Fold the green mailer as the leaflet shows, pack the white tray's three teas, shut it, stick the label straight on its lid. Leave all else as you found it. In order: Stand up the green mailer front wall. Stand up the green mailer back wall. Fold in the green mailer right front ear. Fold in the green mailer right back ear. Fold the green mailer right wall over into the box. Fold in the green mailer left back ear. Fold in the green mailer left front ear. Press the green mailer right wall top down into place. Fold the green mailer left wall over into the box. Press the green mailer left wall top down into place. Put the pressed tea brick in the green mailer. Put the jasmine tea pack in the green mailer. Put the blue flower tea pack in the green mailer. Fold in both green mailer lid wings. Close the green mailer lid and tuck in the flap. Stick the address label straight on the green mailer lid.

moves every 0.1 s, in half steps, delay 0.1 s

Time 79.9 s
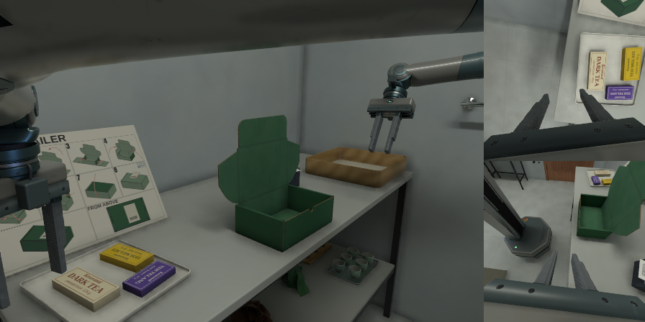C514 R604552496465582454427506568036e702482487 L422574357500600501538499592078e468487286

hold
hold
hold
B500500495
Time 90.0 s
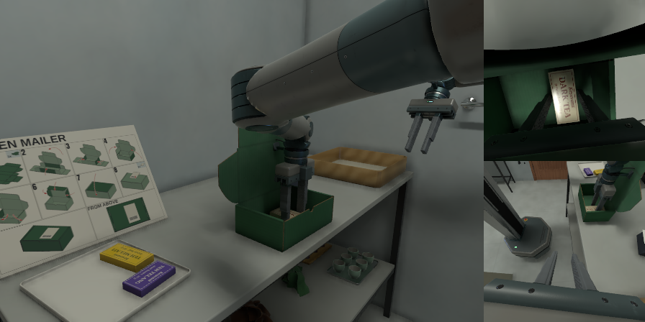C514 R633552498457582461440506579036e728482471 L538598472500600500568500573068e509507395

L511374486e470426497
L509364478
L487384453500498500500
L462412425500494500500
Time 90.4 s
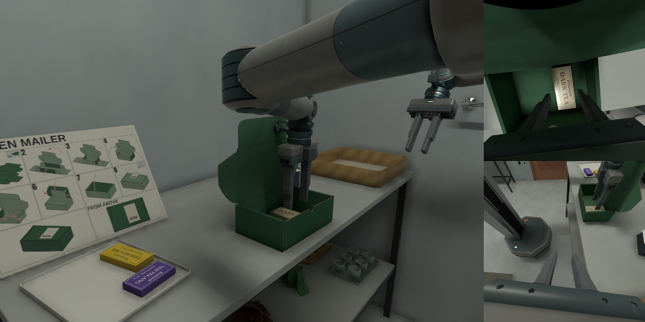C514 R633552498457582461440506579036e728482471 L539582471499600501568500574068e504497394

L439442401499492498500
L424464388499492498500
L411482386497492499500e410484402
L404494389497492499500
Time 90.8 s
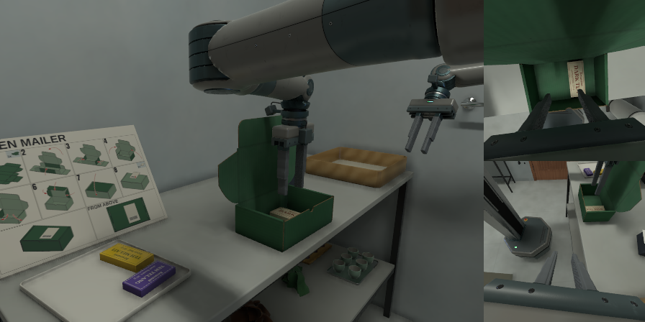C514 R633552498457581461440506579036e728482471 L532570458499600501565500576068e491491383

L400502394497492499500
L398504395499492498500
L396506395500492500500
L396506395500492500500e442496384
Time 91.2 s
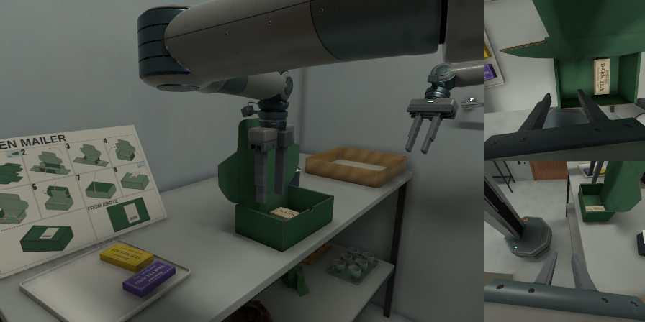C514 R633552498457581461440506579036e728482471 L516570441500600501562500579068e477490365

L396506395498490501500e449494385
L396506400498490501500e456488390
L387504418498490501500
L377504438500492500500
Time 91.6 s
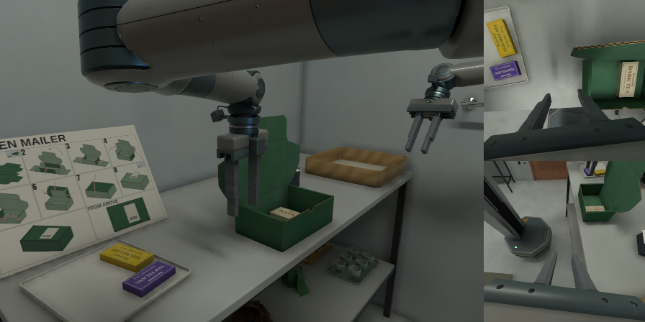C514 R633552497457582461440506579036e728482471 L499571425500600501558500582068e468489346

L366502464500492500500
L360502481500492500500
L356502494500492500500
L356502498500492500500
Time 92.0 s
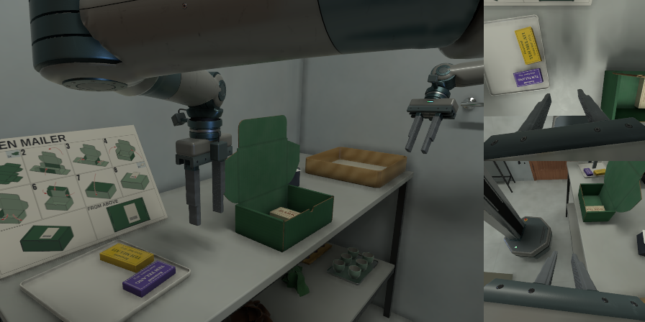C514 R633552497457582461440506579036e728482471 L479572417500600500554500584068e465488334

L354502499501492502500e501496506
L356500498501490502500
L354500499501490502500
L363500499501492502500
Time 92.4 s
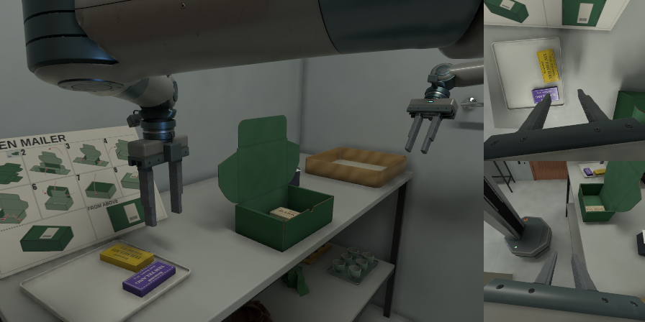C514 R633552498457582461440506579036e728482471 L453572417501600500549500587068e465488334

L401500498499494503500
L445500498
hold
hold
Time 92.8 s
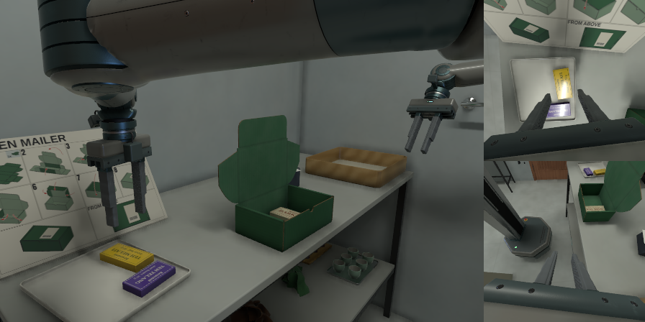C514 R633552498457582461440506579036e728482471 L438573417500600500547500589068e466489338

hold
hold
L497528499
L493558499
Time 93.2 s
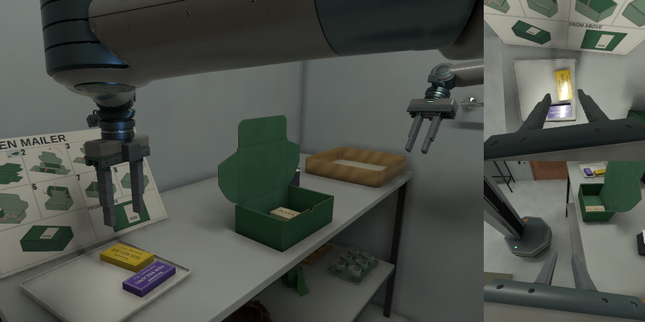C514 R633552498457582461440506579036e728482471 L437573417500600500546500589068e466489338

L490584498
L490588498502498499500
L493580499
L496568497e513534522
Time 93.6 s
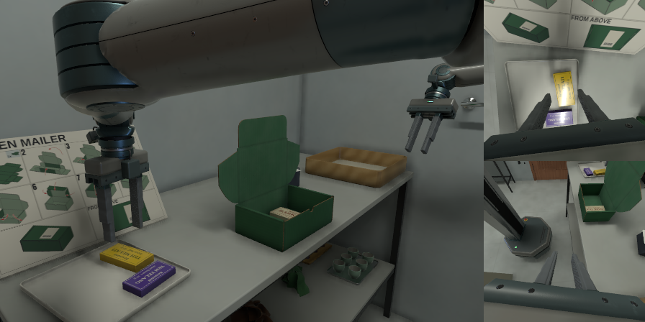C514 R633552498457582461440506579036e728482471 L436583417500600500546500589068e467495340

L499556498
L501550497
L501534497
hold
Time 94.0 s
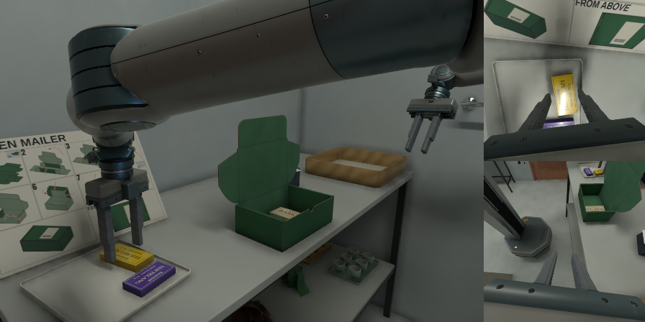C514 R633552498457582461440506579036e728482471 L436594417500600500546500589068e469500343

L501506497
hold
L501498497500500500497
hold
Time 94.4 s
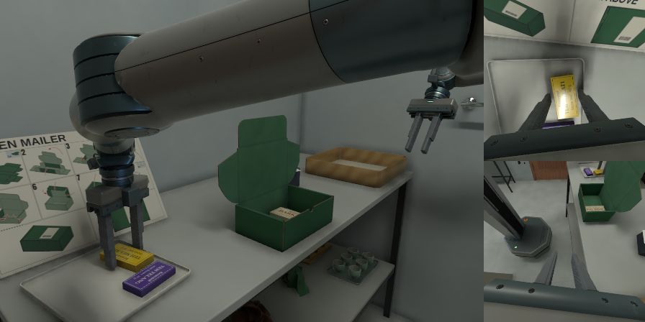C514 R633552498457582461440506579036e728482471 L436596417500600500546500589068e469501343

L501498497500500500497
hold
L501498497500500500497
hold
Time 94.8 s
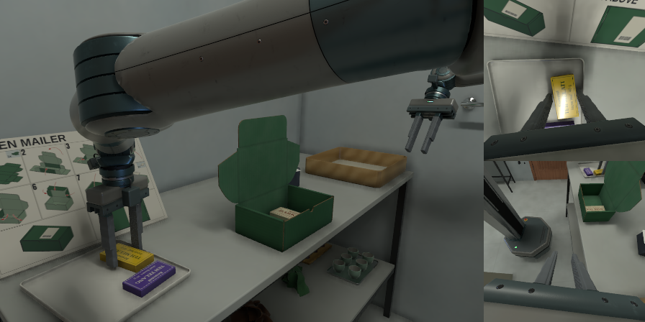C514 R633552498457582461440506579036e728482471 L436596417500600500546500589062e469501343

L499498498500500500497
hold
L501498497500500500497
hold
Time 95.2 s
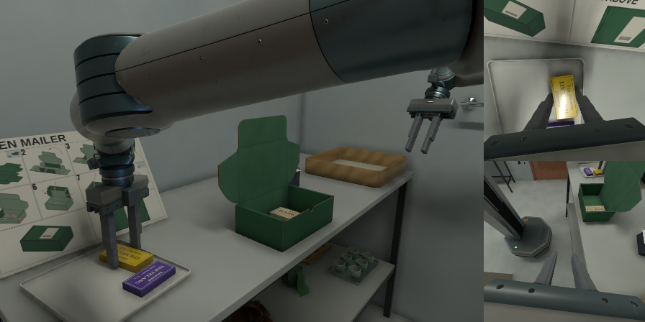C514 R633552498457582461440506579036e728482471 L436596417500600500546500589056e469501343

L501492497
L501454497
L501418497500500500497
L501420497
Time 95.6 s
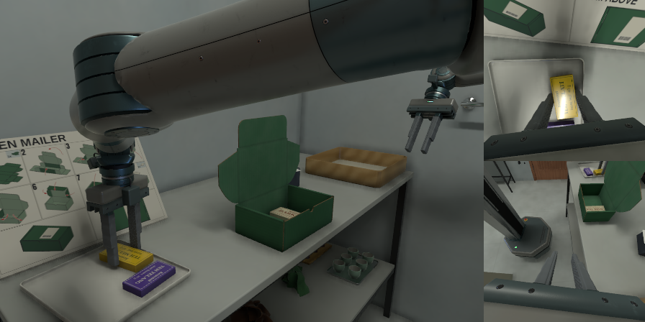C514 R633552498457582461440506579036e728482471 L436595417500600500546500589054e469501343

L500448496
L501480497500500500500
hold
hold
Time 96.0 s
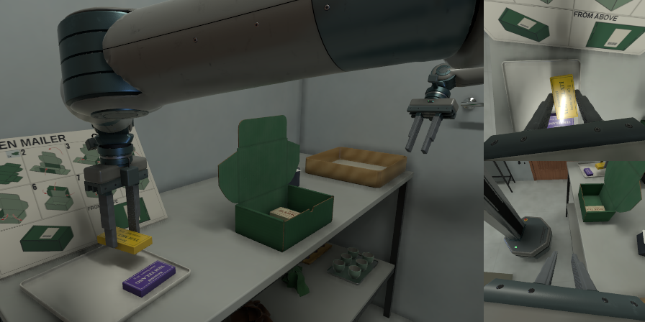C514 R633552497457582461440506579036e728482471 L436585417500600500546500589054e467496340

hold
L532468511500504500500
L564440521500508500500
L598428522500510500500e492456493
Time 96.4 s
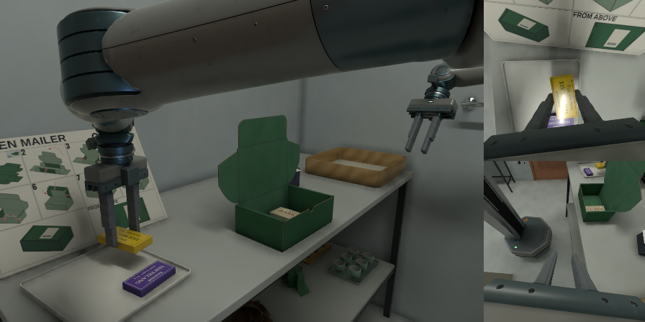C514 R633552498457582461440506579036e728482471 L436585418500600500546500589054e467495340

L618438512500512500500
L631458497500512500500
L640476488499512498500
L643486482499512498500
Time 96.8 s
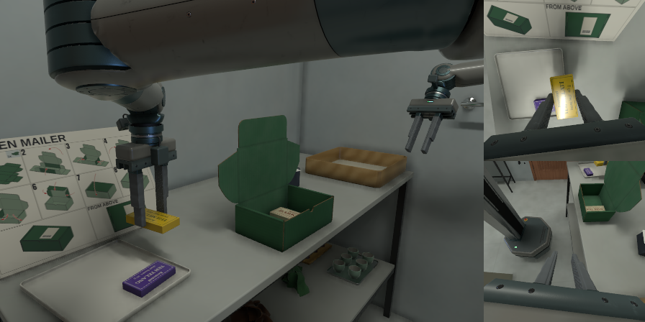C514 R633552498457582461440506579036e728482471 L453575421499600500551501586054e466489338

L644490479499512498500
L646490478501512497500
L644492484501512497500e504496516
L635492511501512497500
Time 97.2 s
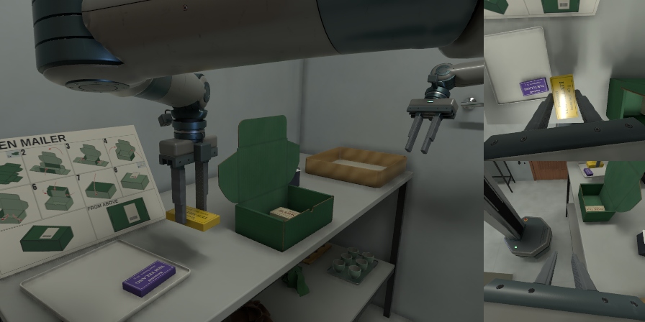C514 R633552498457582461440506579036e728482471 L476572419499600500557501582054e465488335

L623494541499512498500
L611494574499512498500
L601496595499512498500
L595496605499512498500
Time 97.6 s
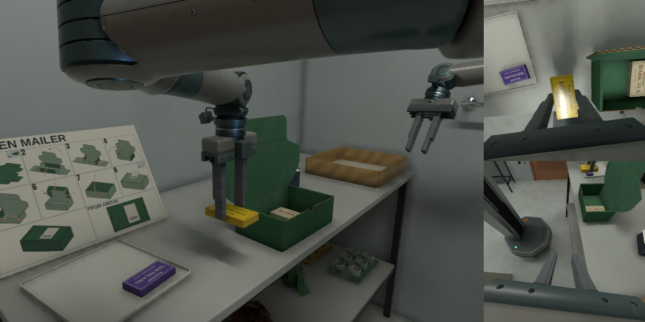C514 R633552497457582461440506579036e728482471 L496572424499600500562500578054e468488345

L594498607499510498500e563506625
L594502607502508499500
L594512603
L587532593
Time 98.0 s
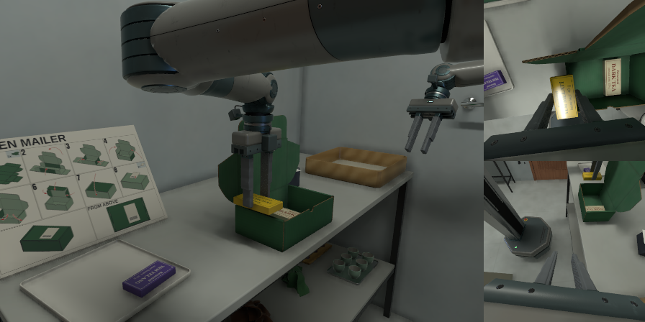C514 R633552498457582461440506579036e728482471 L511572441500600499567501574054e477490364

L574558577
L550590551e559554560
L524610526
L503600510
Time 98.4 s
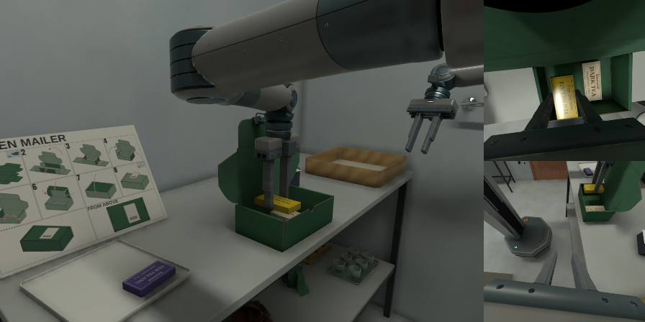C514 R633552498457582461440506579036e728482471 L524579455500600500567500574054e488495379

L492574506
L488548508
L488536508
L492524506
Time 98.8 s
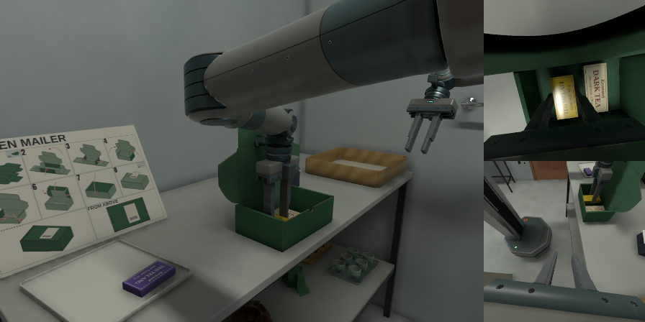C514 R633552498457582461440506579036e728482471 L524594457500600500568500574054e492503381

hold
hold
hold
hold
hold
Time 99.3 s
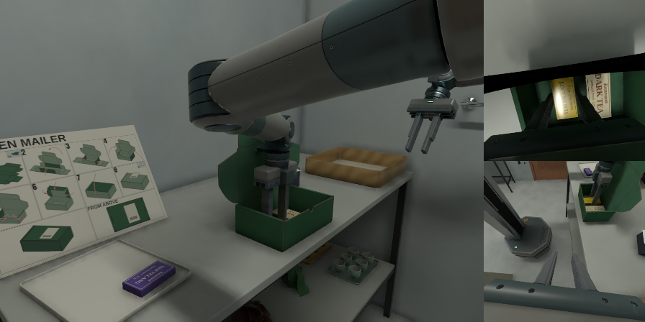C514 R633552498457582461440506579036e728482471 L523597458500600500567500574054e493505381

L498500496500500500513
hold
hold
L501498497
L504474496
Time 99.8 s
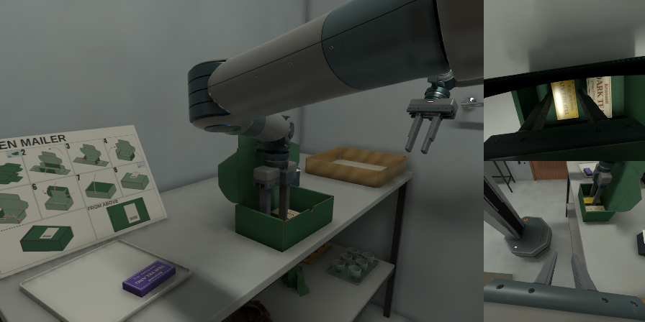C514 R633552498457582461440506579036e728482471 L523597458500600500567500574067e493505381

L511432490
L514390484e478440496
L518368478e475426495
L506376463500508500500e466424481
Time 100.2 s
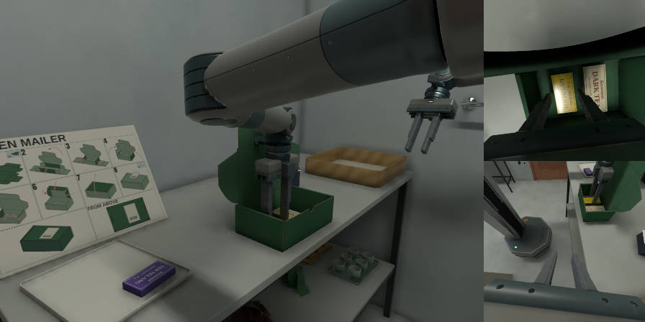C514 R633552498457582461440506579036e728482471 L524589457500600500567500574067e491501380

L484406441500522500500
L461438421500536500500
L443460408498544501500
L435476405497548499500
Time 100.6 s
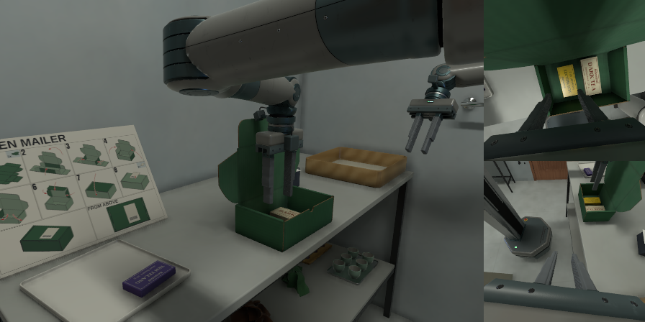C514 R633552498457581461440506579036e728482471 L523573450499600501574500567067e483491374

L427488407497548499500
L422496412500548500500e449490407
L417502414500548500500e452492405
L413506416500550500500e458490407
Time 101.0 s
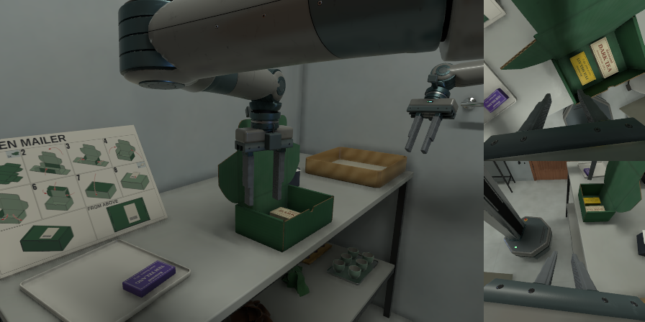C514 R633552498457582461440506579036e728482471 L512570435500600500589500545067e474488359

L411508417498550501500e462494407
L410508420498550501500e467494407
L407506426500548500500e472494413
L402506430500548500500e477494418
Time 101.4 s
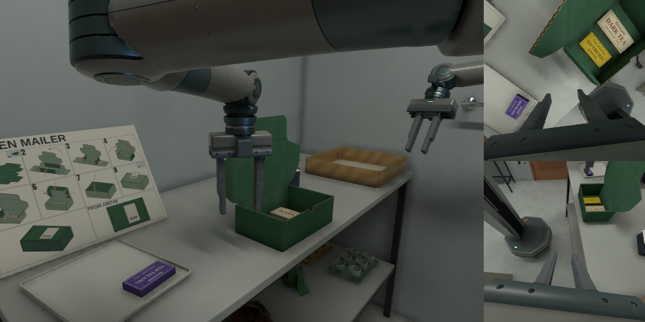C514 R633552498457582461440506579036e728482471 L498571422500600500598500519067e467487344

L397506438500550500500e481496422
L393506442500550500500e486498431
L392506445501550502500e488496437
L391506447501550502500
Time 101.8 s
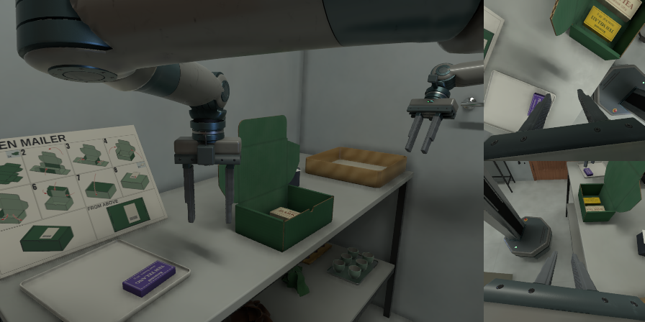C514 R633551498457582461440506579036e728482471 L482572412500600500600500492067e464486330

L391504447501550502500
L391504447499550503500
L393504446499548503500
L410504455501540502500
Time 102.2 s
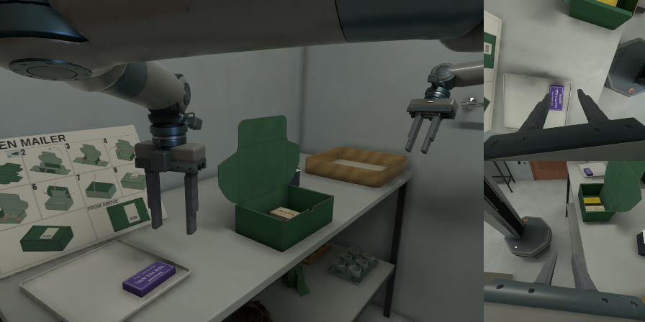C514 R633552498457582461440506579036e728482471 L464573404500600500594500465067e462485320

L443502471500526500500
hold
hold
hold
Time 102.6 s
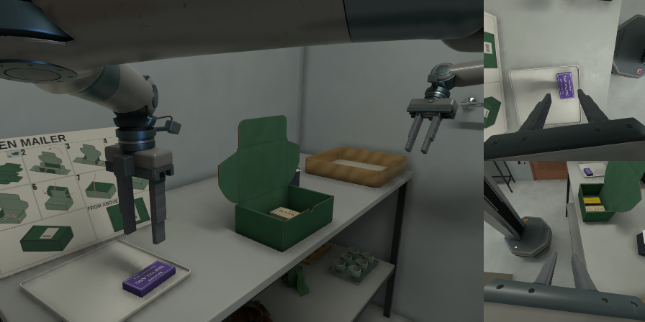C514 R633552497457582461440506579036e728482471 L453574398500600500586500449067e462486315

hold
L504528503501500502503e502508513
L507556505
L511582508
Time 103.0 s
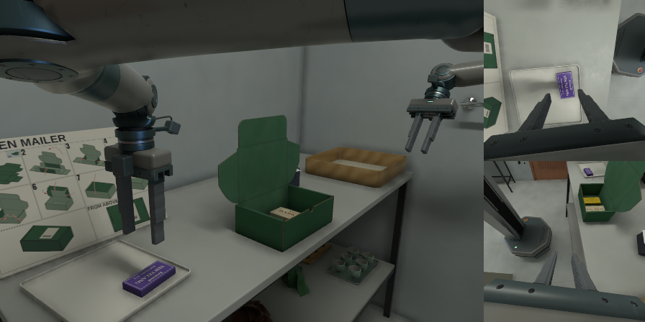C514 R633552498457582461440506579036e728482471 L453575398500600500586500449070e462486316

L509588509
L507582505
L505568502
L502556499
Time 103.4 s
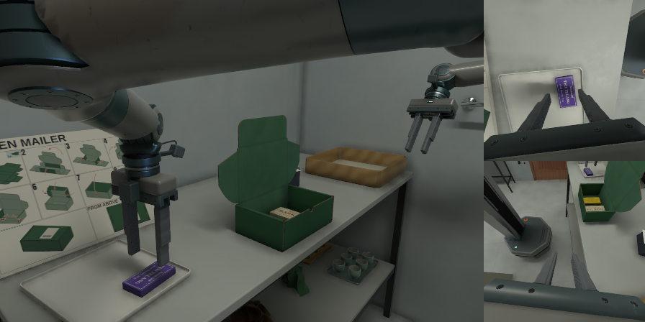C514 R633552498457582461440506579036e728482471 L454588400500600500586500449070e463492319

L501550497
L501536497
hold
L500506500500500500500
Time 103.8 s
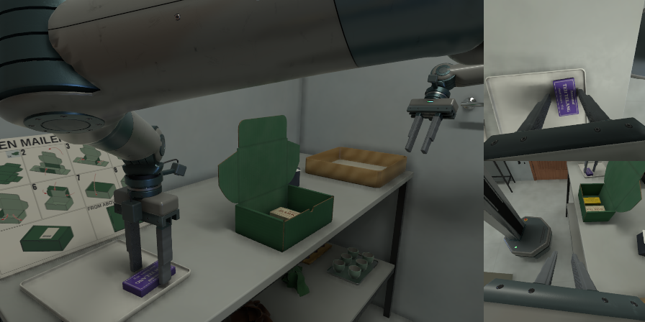C514 R633552497457582461440506579036e728482471 L454597400500600500586500449070e464497321

hold
L501498497500500500497
hold
L501498497500500500497
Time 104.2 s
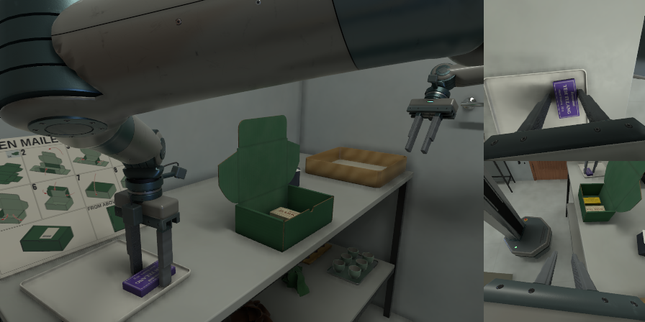C514 R633552498457582461440506579036e728482471 L454598400500600500586500449067e464497321

hold
L499498498500500500497
hold
L499498498500500500497
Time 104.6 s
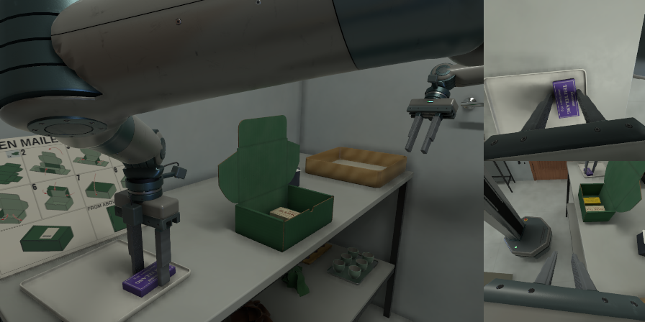C514 R633552498457582461440506579036e728482471 L454598400500600500586500449061e464497321

hold
L501498497500500500497
hold
L501498497500500500497
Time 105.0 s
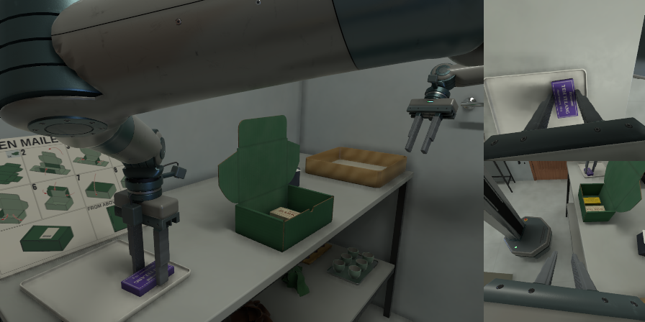C514 R633552498457582461440506579036e728482471 L454598400500600500586500449055e464497322

hold
L501498497500500500497
hold
L501492497e498490505
L499456498
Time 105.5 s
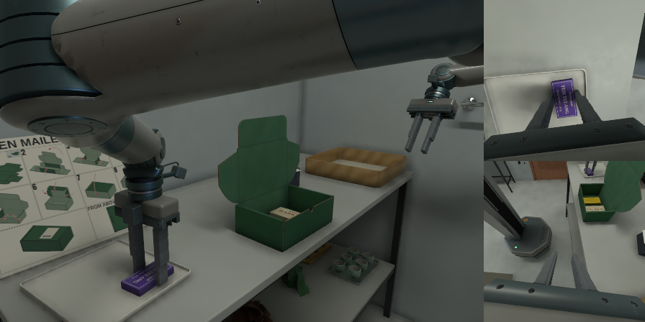C514 R633552498457582461440506579036e728482471 L454598400500600500586500449051e464497322

L500420500
L502420499
L502448499
hold
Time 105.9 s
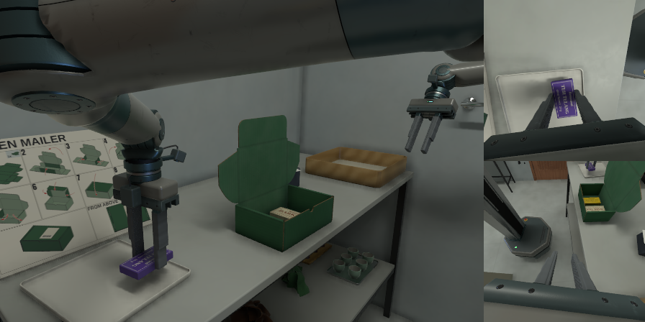C514 R633552498457582461440506579036e728482471 L454588400499600500586500449051e463492320

hold
hold
L501498497
L513484507502492499500
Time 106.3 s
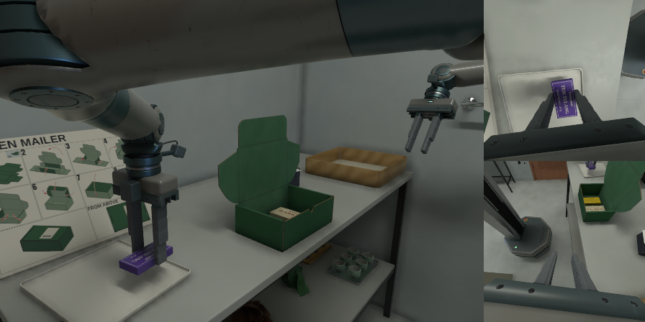C514 R633552498457582461440506579036e728482471 L454586400500600500586500449051e463491320

L536458527502476499500
L558436545500462500500
L579428554500454500500e503470546
L593438552500450500500e505474549
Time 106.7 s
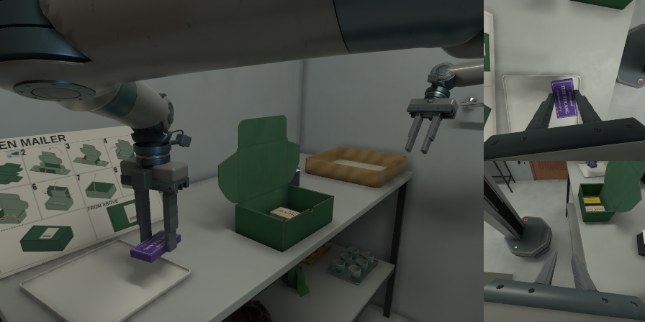C514 R633552497457582461440506579036e728482471 L460580405500600500592500460051e463489321

L607456545500450500500e506480553
L617472537499450498500
L623482535499450498500
L620486538499448498500
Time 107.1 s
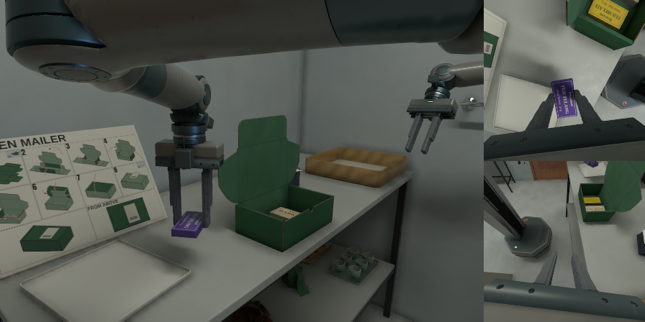C514 R633552498457582461440506579036e728482471 L477573412499600500599501487051e463486329

L613490551500448500500
L603494567500448500500
L595496582501450497500e536508607
L587500593501450497500e543508613
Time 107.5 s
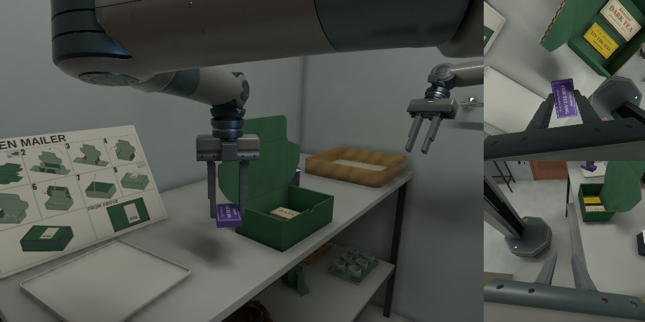C514 R633552498457582461440506579036e728482471 L495572421499600500599501516051e466487341

L583500599501450497500e549512612
L582500600502450499500e556518611
L582500600502450499500e562518610
L582500600500450500500e568514609
